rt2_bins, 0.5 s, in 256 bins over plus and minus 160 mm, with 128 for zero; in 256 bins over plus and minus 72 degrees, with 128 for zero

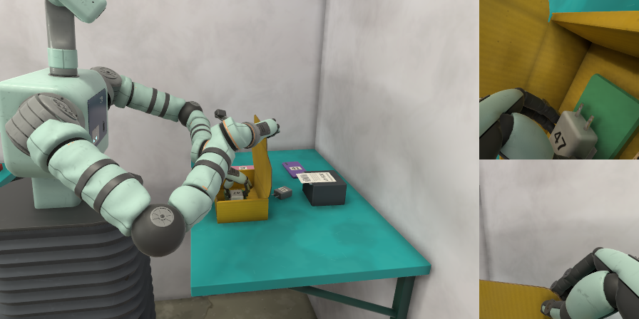R 542 -11 262, 20 85 -50, 93 0 36, 0, tips 13 31 104, 17 44 106, 4 42 104. L 470 77 32, 1 35 -94, -100 1 -1, 35, tips 12 -15 104, 17 -62 105, 3 -62 105. Base. Camera 343 -929 541, 13 93 -36, 99 -14 0

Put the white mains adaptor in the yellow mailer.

0 118 128 121 128 70 127 253 130 141 119 126 119 121 128 125 126 128 128 128 128 128 128 193 128 128 128 128 128 128 128 128 128 128 128 128
